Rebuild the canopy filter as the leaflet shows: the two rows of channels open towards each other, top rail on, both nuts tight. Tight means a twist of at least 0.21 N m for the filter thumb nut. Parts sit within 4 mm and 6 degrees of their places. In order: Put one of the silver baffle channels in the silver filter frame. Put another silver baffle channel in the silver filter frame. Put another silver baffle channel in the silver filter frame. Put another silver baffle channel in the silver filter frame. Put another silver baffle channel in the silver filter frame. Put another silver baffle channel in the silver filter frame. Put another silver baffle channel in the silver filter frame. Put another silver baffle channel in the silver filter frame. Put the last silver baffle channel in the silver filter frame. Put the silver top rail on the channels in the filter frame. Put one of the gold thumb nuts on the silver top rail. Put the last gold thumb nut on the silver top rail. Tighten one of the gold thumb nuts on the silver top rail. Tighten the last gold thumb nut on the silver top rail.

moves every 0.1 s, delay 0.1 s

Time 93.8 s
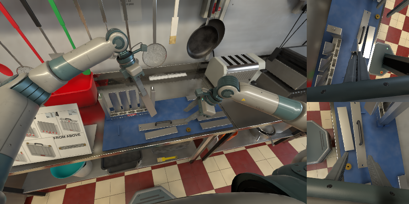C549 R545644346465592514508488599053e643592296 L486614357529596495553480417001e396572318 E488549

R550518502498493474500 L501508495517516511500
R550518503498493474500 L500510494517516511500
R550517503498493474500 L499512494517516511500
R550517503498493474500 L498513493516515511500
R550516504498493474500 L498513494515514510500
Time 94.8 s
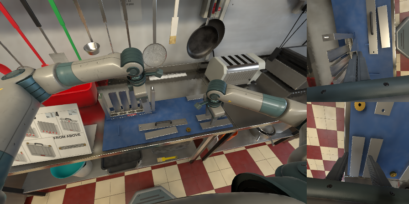C549 R584658350529596507483498599053e639592302 L487622355508596525521523405001e399568320 E488549

R515503500 L499499499
R507501499500499495500
L499499499501500500500
R500499499500500499500
R499499499
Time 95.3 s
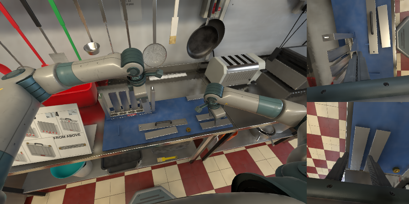C549 R590660350538592508480500598053e638593303 L486622355507596526521524405001e399568320 E488549

L499499498
hold
hold
hold
R498499499 L498498498
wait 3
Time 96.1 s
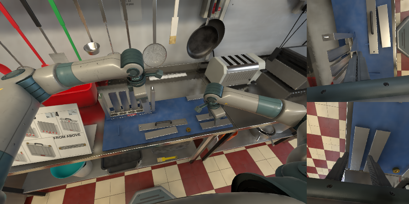C549 R589660350538592508480500598053e638593303 L486622355507596526521524405001e399568320 E488549

hold
R501502498 L499500502
R502507499 L499501507
R505516499 L498503516
R508523500 L497505523
R510528500 L497507524
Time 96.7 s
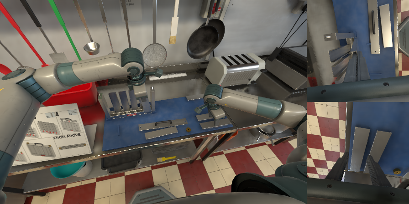C549 R590663350538592507480500598053e638594303 L486622358507596526521524405001e399568320 E488549

R511529500 L497508520501500499500
R510527500 L499509512
R509524500 L499509505
R506516500 L499507498
R504509500 L497504494
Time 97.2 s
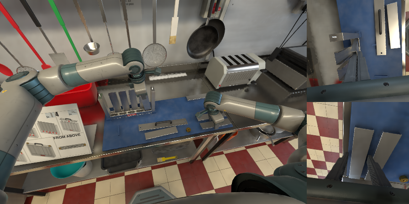C549 R594674351538592507480500598053e639596300 L486626364508596526521524405001e400570320 E488549

L496501493499500500500
R500500499500501500460 L496499495498500501500
R499499499500501500460 L499499502494500502500
R499499499500501500460 L501499510489500503500
R499499499501500500490 L503499517486500504500
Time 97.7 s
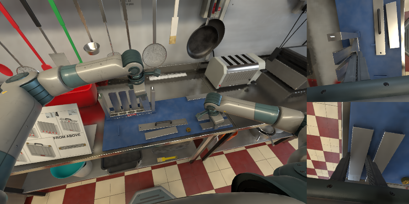C549 R595676351538592507481500598041e639596299 L485627364508597524520522405001e399571320 E488549

R499499499501500500490 L505501520484500505500
R499499499500500500490 L506502520485500505500
R499499499500500500500 L506502518486500505500
L504502514489500503500
L503501510492500502500
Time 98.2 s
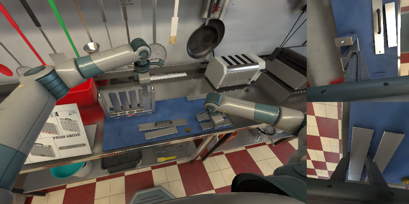C549 R595676351538592507481500598042e638596299 L487628372502600505519505402001e411568324 E488549

hold
hold
hold
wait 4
L500498499
hold
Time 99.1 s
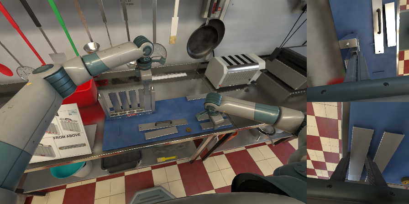C549 R595676351538592507481500598042e639596299 L488628374501600500519500402001e417567326 E488549

hold
hold
L499501498
L499504498
L499509498
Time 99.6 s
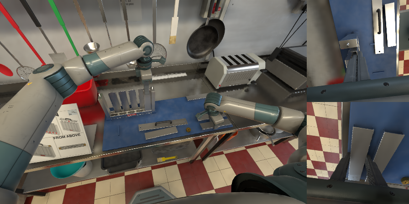C549 R595676351538592507481500598042e639596299 L488628375501600500519500402001e418567326 E488549

L499512498500500500514
R500498499 L499510499500500500508
R499495499
R498486499 L499499499
R494475498500501501500 L499491498
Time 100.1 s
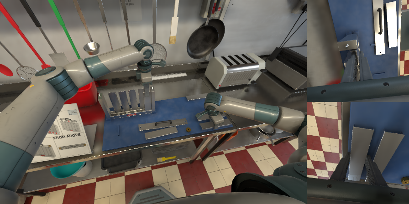C549 R595675351538592507481500598042e639596299 L488632375501600500519500402008e418570325 E488549

R483465498501502504500 L499479497499499500500e503487502
R470460497501504508500 L498469495498497499512e500481502
R453462496501507512500 L496465492497493497500
R440466495501509516500 L495468488495489495500
R430469495501510518500 L493475484492484493500
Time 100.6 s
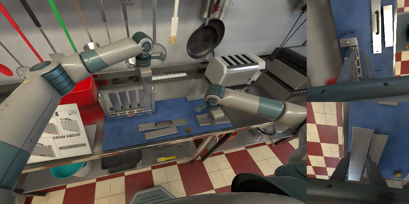C549 R585663350529595507486497599042e638594302 L488623373503600498523498403020e417565326 E488549

R425470495502510520500 L491480482490481492500
R423471495502510520500 L490483480489479491500
R423471494502510521500 L491484480489478491500
R423471495501511521500 L491484479489478491500
R423470495501511521500 L491484479489478491500
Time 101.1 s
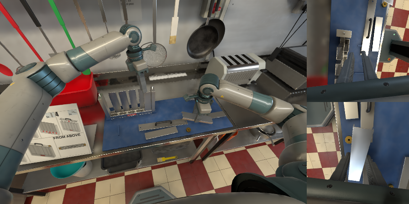C549 R556651349504600507501493600042e631598309 L485616367516598488547482413020e409565324 E488549

R422471495501511521500 L491484479488479491500
R422470495502510521500 L491484480488478491500
R422469496502510521500 L491484480488478490500
R423469496502511521500 L492484480489478490500
R423468496502511521500 L491484480489478490500e471509486
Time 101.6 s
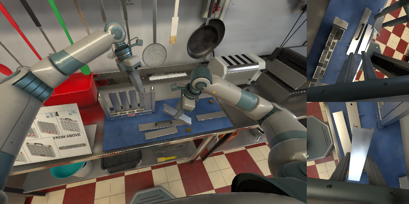C549 R526640348478597510518494598042e618605317 L482610359532593480566463435020e399569320 E488549

R424469496502511521500 L491483481489479491500
R428470496502510520500 L492484482489479491500
R434472496502509518500 L492485483489480491500
R449478497501507514500 L493488486491484493500
R465484498501505510500 L495491489493488495500
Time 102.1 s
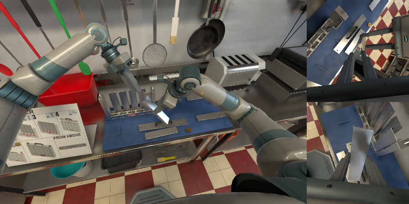C549 R498629347455588517533498595042e602613323 L479604353549585480576447462020e387573313 E488549

R481491498 L497494493496493497500
hold
hold
hold
hold
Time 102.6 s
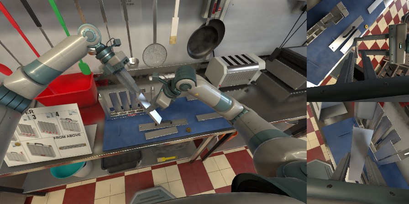C549 R492627346450584519536500593042e596616324 L478603351554582480577443471020e383575310 E488549

hold
L501501498
L503503498
L506508497
L508512497501501500500
L511516495
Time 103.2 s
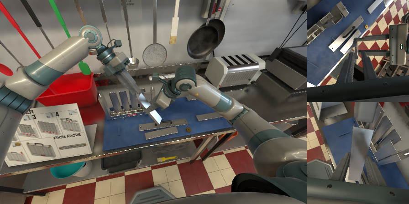C549 R492627346450584519536500593042e596616324 L479604351554582480577443471020e383575310 E488549

L513519494
L513519494
L512518494500500500500
L508512495
hold
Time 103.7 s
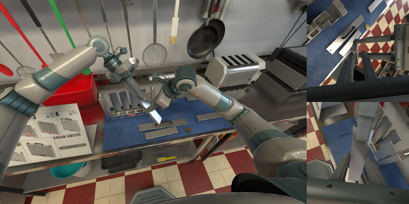C549 R492627346450584519536500593042e596616324 L484611349553582480576443470020e385580311 E488549

hold
L500500499500500500480
hold
hold
hold
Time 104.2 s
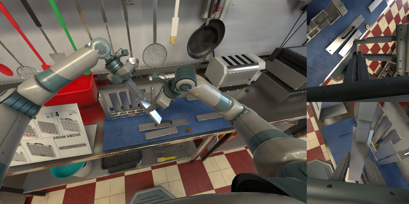C549 R492627347450584519536500593042e596616324 L485613349553582480577443471001e386581311 E488549

R500499499500500500523 L500499498
hold
hold
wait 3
R500498498
R503494497
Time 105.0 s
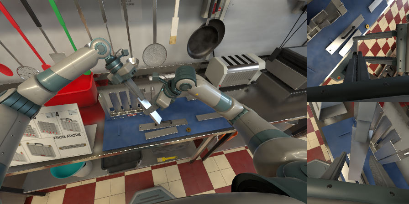C549 R492627347450584519536500593065e596616324 L485613349553582480577443470001e386581311 E488549

R508488496
R518481495500499498500 L500498500502502501500
R529480496500497495492 L499498502504505502500
R545493501499495490500 L498497505508509505500
R559510506499492484500 L498498507511513507500
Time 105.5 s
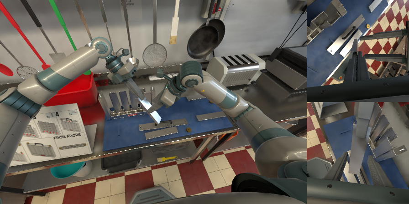C549 R498621346452586519534499594057e599612325 L485613350552583480576445467001e386580311 E488549

R568525511498489479500 L498498507514516509500
R572532513498488477500e543466492 L497498507515518509500
R574535515497488476500e540466492 L496498506516519510500
R575535515498488476500e536468491 L495500505516519510500
R575535515498488475500e531469492 L494501504516519510500
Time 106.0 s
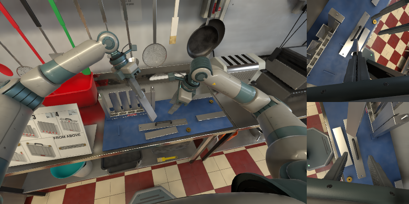C549 R524632351475596511519494598057e614601323 L484612353537592487572462441001e390574315 E488549

R575534515498488475500e526473492 L493503503516519510500
R575533516498488475500 L493504501516520510500
R575533516498488475500 L492506499516520510500
R575533516498488475500 L491507498516520510500
R575533516498488475500 L490508497516519510500
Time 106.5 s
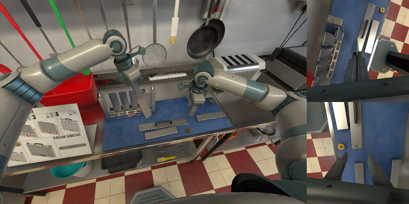C549 R554646357506600506500494600057e625591319 L481614354522598500556487418001e393569317 E488549

R574532516498488476500 L489509496516519509500
R570530515498488477500 L488511495516519509500
R557524512499490481500 L487512494516519509500
R542517509500493485500 L486512494515518509500
R525509505500496491500 L488510495512515508500
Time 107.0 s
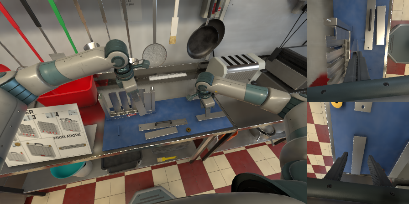C549 R581658364534594507484499599057e630590315 L477619353511598517533513407001e390568316 E488549

L491508496509511506500
L494505497
hold
hold
R499499499 L499499498
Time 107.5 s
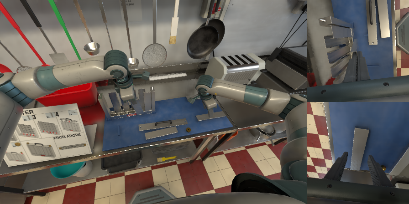C549 R586660365540592507481500598057e630590314 L474622352507596526521524405001e388568315 E488549

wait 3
R500502499 L498499503
R503507499 L497501508e499498500
R506515500 L496503516
R510523501 L495505523
R512527502 L495506524501500500500
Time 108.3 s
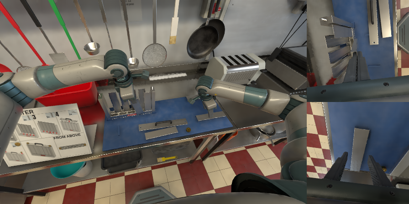C549 R586662365540592507481500598057e630591314 L474622354507596525521523405001e388568315 E488549

R513529502 L496508520
R511527501 L497509512
R510523501 L498509505
R506516500 L497506498
R504509499 L495504494
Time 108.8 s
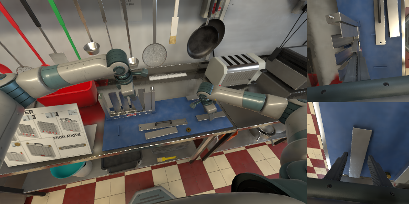C549 R591673366540592507481500598057e631593312 L473626362507596526521524405001e388569315 E488549

L494501493500500500500
R500500499501499500460 L495500494498500500500
R500499499500499500460 L498499502494500502500
R499499499500500500460 L501499510490500503500
R500499499500500500490 L504500517486500505500
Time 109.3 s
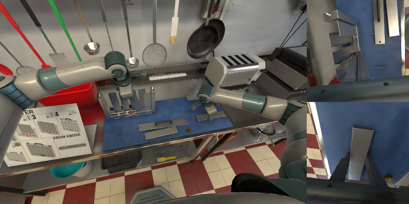C549 R592676366539592508481500598042e631594311 L471627361508596525521523405001e387570314 E488549

R499499499500500500490 L505501520485500505500
R499499499500500500490 L506502520485500505500
L506502519487500505500
L505501515489500504500
L503500510492500503500
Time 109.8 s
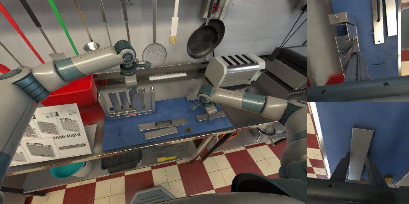C549 R592676366540592507481500598042e631594311 L474628369503600507519506402001e399568320 E488549

L501500505
hold
hold
L499499499
hold
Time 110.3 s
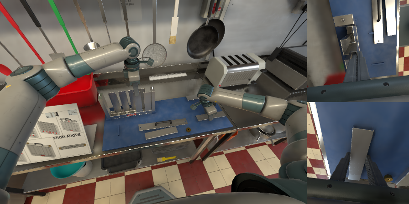C549 R592676366540592508481500598042e631594311 L474628372501600500519500402001e405567322 E488549

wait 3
L499501499
L499503499
L499508499
L499512498500500500514
R500498499 L499511498500500500508
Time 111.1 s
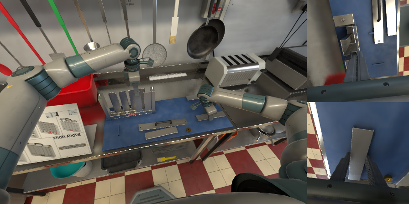C549 R592676366539592508481500598042e631594311 L475629372500600500519500402001e405567322 E488549

R499495498
R498485498 L499498499
R495474498501501501500 L500491498
R484465496501502504500 L500478497500498500500
R471460493501504508500 L500469496499497499512
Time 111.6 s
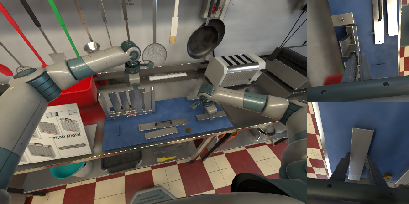C549 R591673366539592508481500598042e632593311 L474631372500600500519500402008e405569322 E488549

R453462489501507512500 L500465493497493497500e498482501
R440465486501509516500 L500468490494489495500
R430469484501510518500 L500475486492484493500
R426471484501510520500 L500480483490481492500
R425471484501511521500 L501483482489479491500
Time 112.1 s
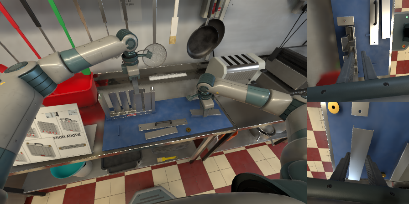C549 R574659363525597507490496599042e630591314 L475620370505600495529494405020e403563322 E488549

R424471483502511521500 L502484481489479491500
R424470483502511521500 L503484481489478491500
R424470483502511521500 L503484481489478491500
R424470484501511521500 L502485481489478490500
R424470484501511521500 L502485482489478490500
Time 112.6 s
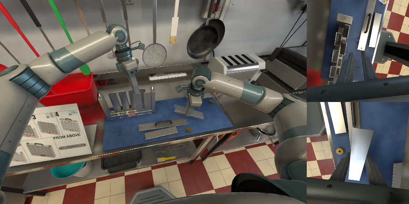C549 R545648357498600508507493600042e623594319 L476614363519597485554477419020e398565320 E488549

R424469484501510521500 L502484482489478490500
R424469484502510521500 L502483483489478490500
R425468484502511522500 L502484482489478490500
R426469484502511521500 L503484483489478490500e479508488
R430470485502510520500 L502484483489479491500
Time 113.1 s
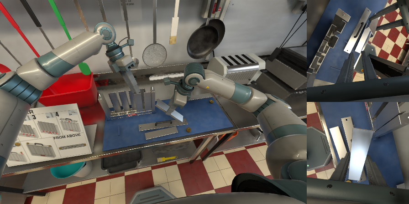C549 R516637351472595512523495597042e612601324 L478608357538590480571458443020e390569316 E488549

R437472487502509518500 L502484485489480491500
R453478490501507514500 L501487487491484493500
R469485493501504509500 L501491491493488495500
L501494494
L502497496498497498500
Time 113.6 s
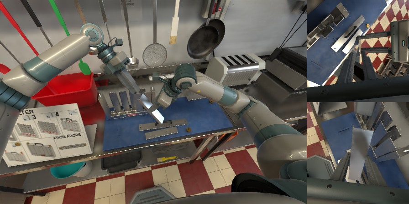C549 R494627347453587518535499594042e601607328 L479603352552583480577444468020e383572311 E488549

R498498499500500501500 L501498498
hold
hold
R500499498
hold
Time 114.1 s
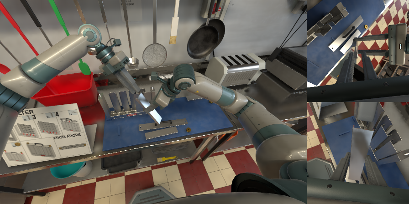C549 R492626347452586518535500594042e599608328 L479602351554582480577442471020e382572310 E488549

L501501498
L502503498
R500499499 L505508497
L507512496
L510516495
L512519494
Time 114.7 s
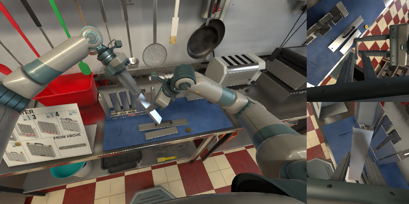C549 R492626346452586518535500594042e599608328 L480605351554582480577442471020e382574310 E488549

L513519494501500500500
L512518494
L508512495
hold
hold
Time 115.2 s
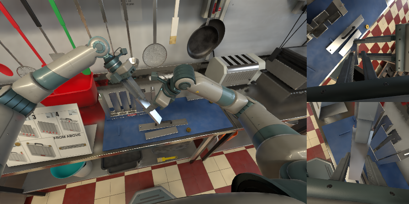C549 R492626347452586518535500594042e599608328 L484612349554582480577443471020e384578311 E488549

L500500498500500500480
hold
hold
hold
R500499499500500500523
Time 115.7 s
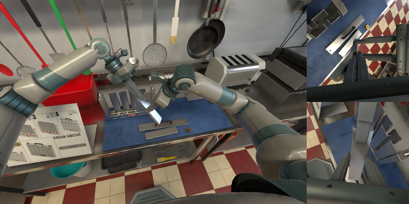C549 R492626347452586518535500594042e599608328 L485613349554582480577443471001e384579310 E488549

hold
hold
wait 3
R500498498
R503493497
R507487496
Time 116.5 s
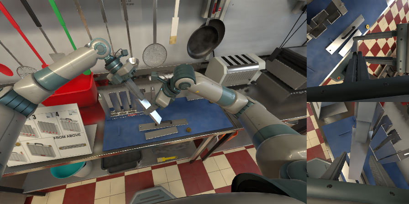C549 R492626347452586518535500594065e599608328 L485613349554582480577443471001e384579311 E488549

R517481498500499498500 L499498500502502501500
R526479502500498496492 L497498502504505502500
R539491515500495490500 L494497504508509505500
R548508527499493485500 L491497506511513507500
R555522538498491481500 L488498506514516509500
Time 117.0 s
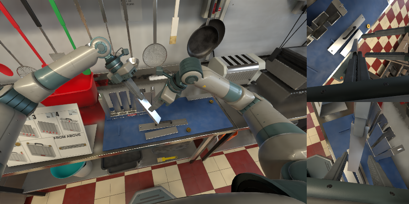C549 R499621347455587517534499594057e604602329 L484612350551584481576445466001e385577311 E488549

R558530544498490478500 L487499506515518510500
R559532546498489477500 L486499505516520510500
R559531546499488477500 L485500503516520510500
R559531546499488477500 L484501501516520510500
R560531546499489477500 L484502500516519510500
